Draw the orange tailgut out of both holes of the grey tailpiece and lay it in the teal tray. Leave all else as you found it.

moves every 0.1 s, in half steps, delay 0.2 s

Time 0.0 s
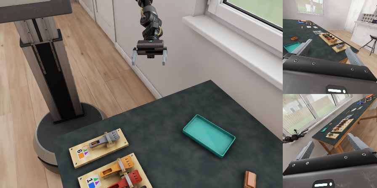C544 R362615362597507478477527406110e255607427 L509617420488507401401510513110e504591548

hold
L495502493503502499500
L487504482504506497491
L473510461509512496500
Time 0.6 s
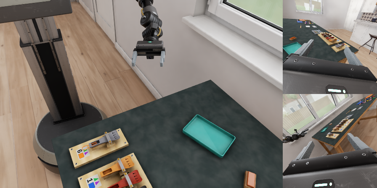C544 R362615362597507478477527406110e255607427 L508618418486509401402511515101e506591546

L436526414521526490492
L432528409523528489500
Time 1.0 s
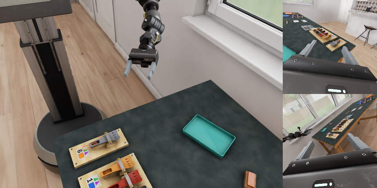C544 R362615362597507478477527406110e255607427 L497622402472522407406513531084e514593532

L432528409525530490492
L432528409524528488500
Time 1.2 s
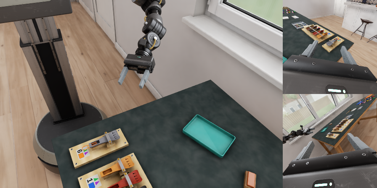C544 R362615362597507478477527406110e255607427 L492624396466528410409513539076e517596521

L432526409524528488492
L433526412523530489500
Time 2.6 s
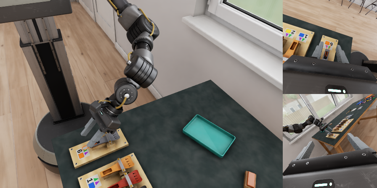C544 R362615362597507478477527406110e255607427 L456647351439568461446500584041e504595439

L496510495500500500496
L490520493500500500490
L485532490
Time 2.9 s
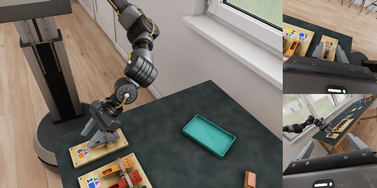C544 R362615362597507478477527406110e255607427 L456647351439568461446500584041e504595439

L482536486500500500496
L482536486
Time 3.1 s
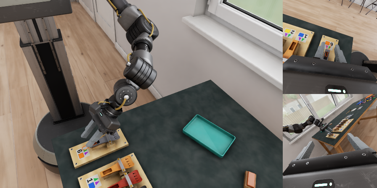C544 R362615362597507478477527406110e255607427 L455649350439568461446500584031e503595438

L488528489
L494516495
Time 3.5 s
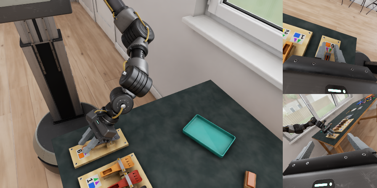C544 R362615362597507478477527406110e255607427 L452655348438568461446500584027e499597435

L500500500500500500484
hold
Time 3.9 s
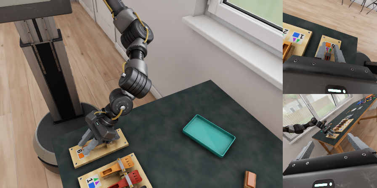C544 R362615362597507478477527406110e255607427 L452656348438568461446500584027e498597435

hold
hold
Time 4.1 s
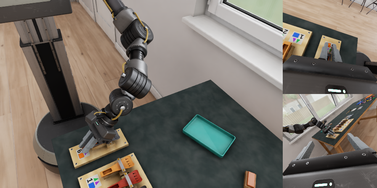C544 R362615362597507478477527406110e255607427 L451656348438568461446500584014e498597435

L491500495
L482500491e483508494
L474500489
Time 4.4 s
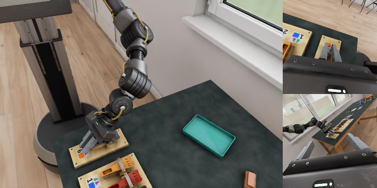C544 R362615362597507478477527406110e255607427 L451656348438568461446500584013e498597435

L471502487
L470502485
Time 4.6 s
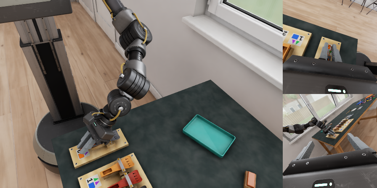C544 R362615362597507478477527406110e255607427 L450656347439568461446500584013e497597434

L470500485
L473492486
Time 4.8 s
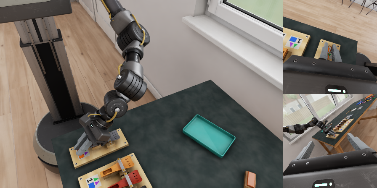C544 R362615362597507478477527406110e255607427 L447657346438568461446500584013e495598433

L477480488
L486462493
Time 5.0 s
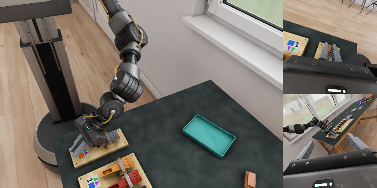C544 R362615362597507478477527406110e255607427 L444657344438568461446500584013e493598431

L495450497
L500452500
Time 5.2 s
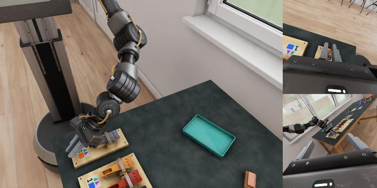C544 R362615362597507478477527406110e255607427 L442655343438568461446500584013e492598430

L499464502
L499482502
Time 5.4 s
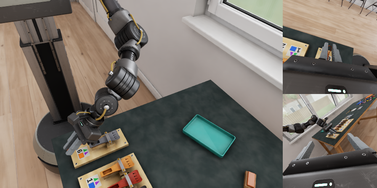C544 R362615362597507478477527406110e255607427 L441649342439568461446500584013e493596430

hold
hold
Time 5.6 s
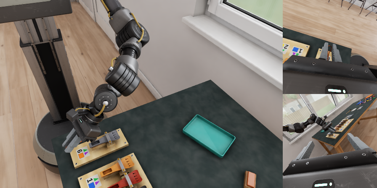C544 R362615362597507478477527406110e255607427 L441646343439568461446500584013e494595430

L515498501499494502500
L533498506497488501500
L564500510497478501500
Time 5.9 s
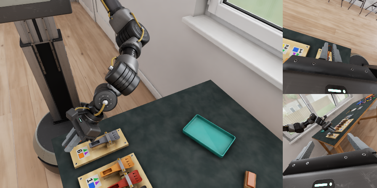C544 R362615362597507478477527406110e255607427 L441646343439568461446500584013e494595430

L587498515497468501500
L607498519497462501500
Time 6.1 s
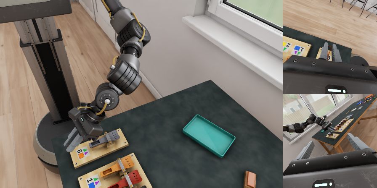C544 R362615362597507478477527406110e255607427 L444646343440568458443500582013e496596432

L613498520497460501500e545522579
L616498519497458501500
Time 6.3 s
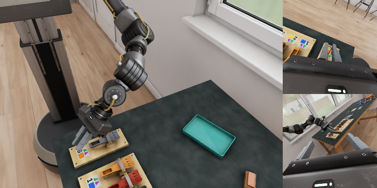C544 R362615362597507478477527406110e255607427 L452646344444568452435501576013e501598438

L613498520497458501500
L616496519496458500500
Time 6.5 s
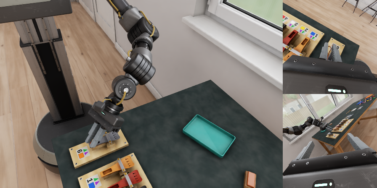C544 R362615362597507479477527406110e255607427 L460645346449567446428501569013e505600446

L617498522496458500500
L617498522497458501500
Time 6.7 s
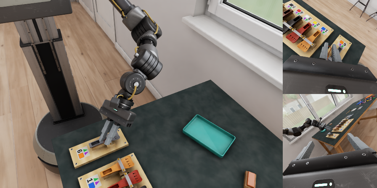C544 R362615362597507478477527406110e255608427 L474645348459566437417501555013e509601453

L617498522497458501500
L617496522497458501500e514504552
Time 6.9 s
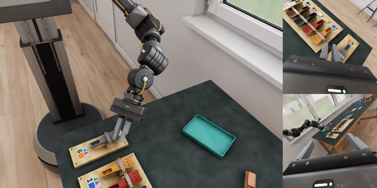C544 R362615362597507478477527406110e255608427 L483645349466566432411502546013e512601459

L618498524496458500500
L618498524497458501500
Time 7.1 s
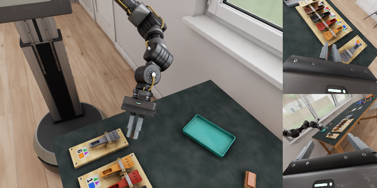C544 R362615362597507478477527406110e255608427 L497645352479565427404502530013e515601465

L618498524497458501500
L618498524497458501500
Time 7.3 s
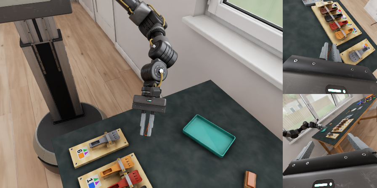C544 R362615362597507478477527406110e255607427 L508644354489564424401502516013e516602470

L617498526496458498500
L617500526496458498500
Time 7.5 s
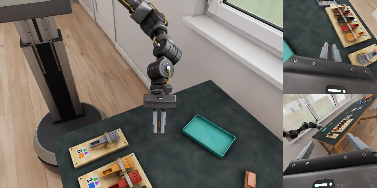C544 R362615362597507478477527406110e255607427 L520644357500563423400501501013e517601473

L619502527497458501500
L615510525497458501500e496506503
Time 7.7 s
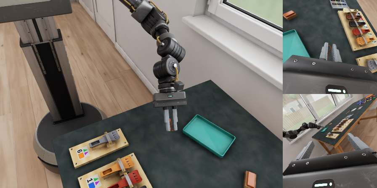C544 R362615362597507478477527406110e255607427 L532644359510562423401501487013e518601476

L612518526497458501500
L595536524498462499500
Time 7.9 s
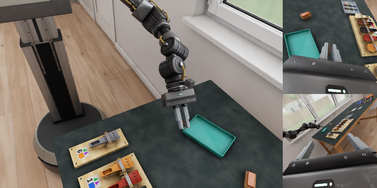C544 R362615362597507478477527406110e255607427 L543644362521562424404501474013e519600478

L579544520498466499500
L551548515498474499500
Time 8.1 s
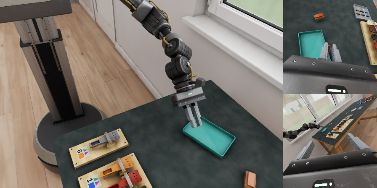C544 R362615362597507478477527406110e255607427 L555646364531561427408500460013e518601477

L529538508498480499500
L512524504
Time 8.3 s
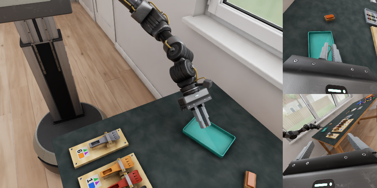C544 R362615362597507478477527406110e255607427 L563650367540561431414500450013e517602476

hold
hold
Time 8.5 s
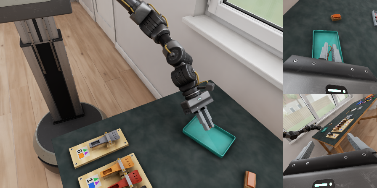C544 R362615362597507478477527406110e255607427 L566653367543560433417499445013e516604474

hold
hold
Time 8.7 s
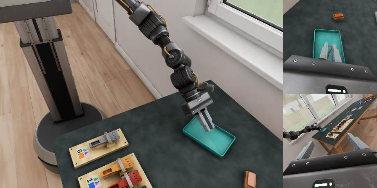C544 R362615362597507478477527406110e255607427 L567655368546560435418499442013e515604474

L501512498
L501526498
L499534497
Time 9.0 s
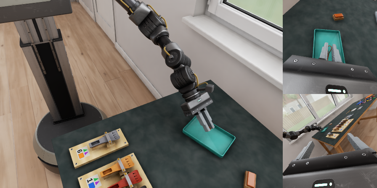C544 R362615362597507478477527406110e255607427 L567655368546560435418499442013e515604474

L501530498
L500520500
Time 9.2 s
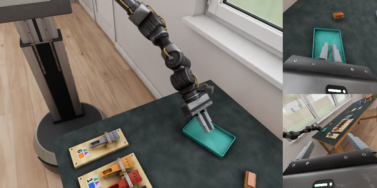C544 R362615362597507478477527406110e255607427 L567657368546560435418500442013e514605473

hold
hold
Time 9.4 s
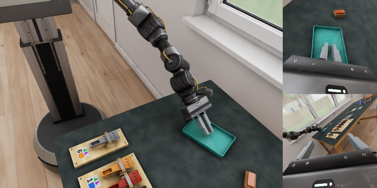C544 R362615362597507478477527406110e255607427 L567661367546560435418500442013e513605472

hold
L500500500501500498517
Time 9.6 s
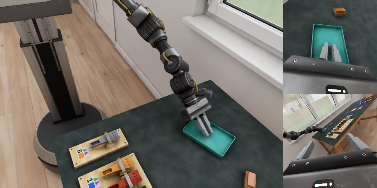C544 R362615362597507478477527406110e255607427 L567662367546560434418499442013e513606471

hold
hold
hold
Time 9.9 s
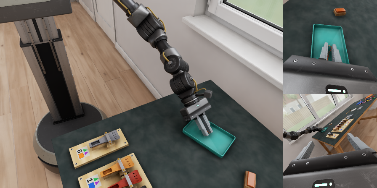C544 R362615362597507478477527406110e255607427 L567662367546560434418500442013e513606471

L500496500499500502508
L500486500
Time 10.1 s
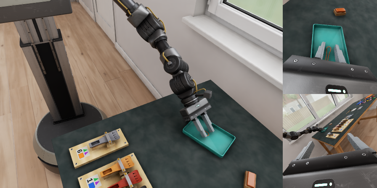C544 R362615362597507478477527406110e255607427 L567662367546560435418500442030e513606471

L499474502500500500519
L495454506
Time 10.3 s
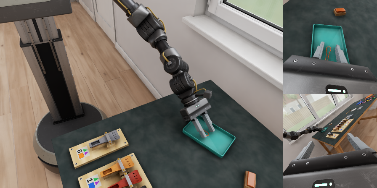C544 R362615362597507478477527406110e255607427 L567662367546560435418500442038e513606471

L487438516500500500530
L478426534e522488558
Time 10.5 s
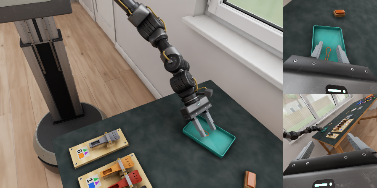C544 R362615362597507478477527406110e255607427 L567659367546560435418500442052e514605472

L466424548500500500532e520488571
L463428555e520484571
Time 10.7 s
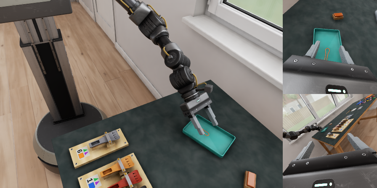C544 R362615362597507478477527406110e255607427 L566655368546560435418500442064e516604476

L466436550500500500514e520480562
L474454538e516484544
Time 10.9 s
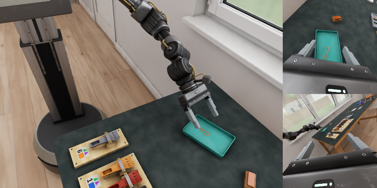C544 R362615362597507478477527406110e255607427 L564648372546560435418500442088e518603483

L481468524e510488528
L492486512e505494512
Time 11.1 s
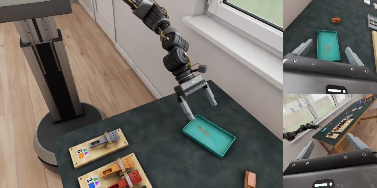C544 R362615362597507479477527406110e255607427 L559640378546560435418500442110e520601489

L498494504e501496503
hold
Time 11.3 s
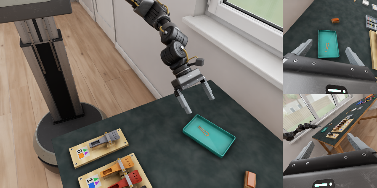C544 R362615362597507478477527406110e255608427 L557636381546560435418500442110e521600492

hold
hold
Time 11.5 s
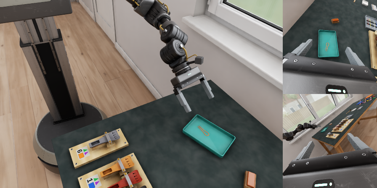C544 R362615362597507478477527406110e255608427 L557635381546560435418500442110e521599493

hold
hold
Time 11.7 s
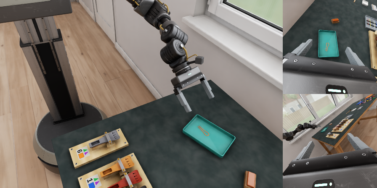C544 R362615362597507478477527406110e255607427 L557635381546560435418500442110e521599493

hold
hold
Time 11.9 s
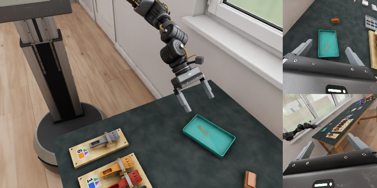C544 R362615362597507478477527406110e255607427 L557635381546560435418500442110e521599493

hold
hold
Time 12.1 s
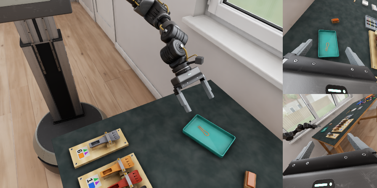C544 R362615362597507478477527406110e255607427 L557635381546560435418500442110e521599493

hold
hold
